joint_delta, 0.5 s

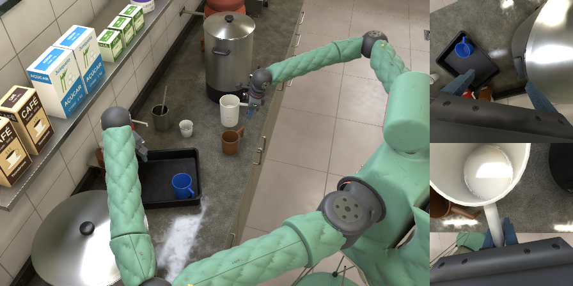R joints 89 43 -99 109 -99 70 26, 761 -114 1006, 14 13 -98, 68 -74 0, 14. L joints 97 77 -79 107 96 -106 30, 666 557 1263, 0 0 -100, 0 100 0, 110. Torso joints 758. Camera -119 886 2257, 50 -45 -74, -67 -74 0

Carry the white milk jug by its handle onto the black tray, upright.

R523468526501521525513487 L500501500500500501499500
